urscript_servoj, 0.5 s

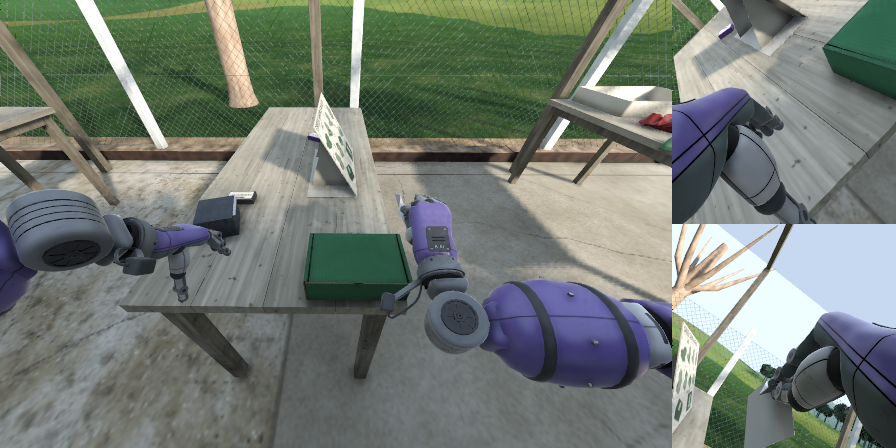R joints 87 55 -96 132 -47 -85 101, 526 -148 1000, 90 -3 -44, 44 0 90, 0, tips 16 43 124, 23 50 126, 5 46 122, -12 48 120. L joints 70 79 -49 129 61 -61 36, 442 260 917, -4 1 -100, -96 28 5, 96, tips 15 12 123, 21 -105 125, 4 -106 125, -12 -106 122. Torso joints 405. Base. Head 0 43. Camera 177 0 1291, 73 0 -68, 0 -100 0
servoj([1.5104, 0.9558, -1.6703, 2.3111, -0.8250, -1.4914, 1.7545]) # right
rq_move(255) # right
set_thumb([0.016, 0.043, 0.124]) # right
set_index([0.023, 0.050, 0.126]) # right
set_middle([0.005, 0.046, 0.122]) # right
set_ring([-0.012, 0.048, 0.120]) # right
servoj([1.2292, 1.3742, -0.8545, 2.2574, 1.0574, -1.0723, 0.6236]) # left
rq_move(0) # left
set_thumb([0.015, 0.012, 0.123]) # left
set_index([0.021, -0.105, 0.125]) # left
set_middle([0.004, -0.106, 0.125]) # left
set_ring([-0.012, -0.106, 0.122]) # left
set_torso([0.405])
set_base([0.000, 0.000, 0.0000])
set_head([-0.0027, 0.7490])

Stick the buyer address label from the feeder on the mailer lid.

servoj([1.4425, 0.7494, -1.6529, 2.2692, -0.8592, -1.7243, 1.5886]) # right
set_thumb([0.020, 0.061, 0.116]) # right
set_index([0.019, 0.032, 0.118]) # right
set_ring([-0.012, 0.049, 0.120]) # right
servoj([1.3844, 1.0331, -0.8906, 2.0510, 1.2162, -1.2377, 0.2080]) # left
set_index([0.021, -0.106, 0.124]) # left
set_middle([0.004, -0.107, 0.125]) # left
